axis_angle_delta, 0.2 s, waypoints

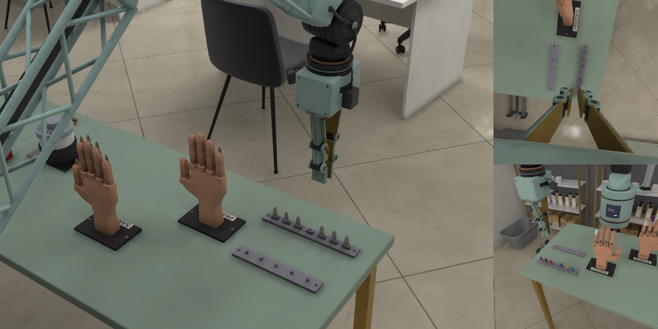R 870 -161 1053, -1 2 -100, 100 0 -1, 13. Camera -165 -738 1869, 66 50 -56, 58 -81 -3

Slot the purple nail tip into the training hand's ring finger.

position: 1.0 -3.3 -4.3; rotation: -0.73 -0.68 -0.03 1.2
